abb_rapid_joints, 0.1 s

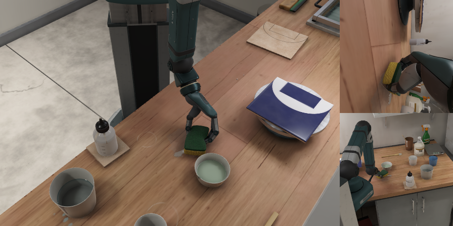R joints -23 66 116 -55 -54, 542 183 17, 58 -29 -76, 45 89 0, 41, tips 16 17 124, 20 72 125, 4 75 125. Torso joints 804. Camera 1136 51 798, -67 5 -74, 7 100 0
MoveAbsJ [-22.9,66.1,116.1,-54.7,-54.5], vmax, fine, tool0;
g_MoveTo 41.0;
Set_thumb [15.5,17.4,123.9];
Set_index [20.5,71.9,125.0];
Set_middle [4.3,74.9,125.4];
Set_torso [804.4];

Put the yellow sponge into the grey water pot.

MoveAbsJ [-19.3,66.3,115.6,-54.4,-54.5], vmax, fine, tool0;
g_MoveTo 27.1;
Set_thumb [15.5,21.4,123.9];
Set_index [21.5,69.9,125.0];
Set_middle [3.8,71.1,124.8];
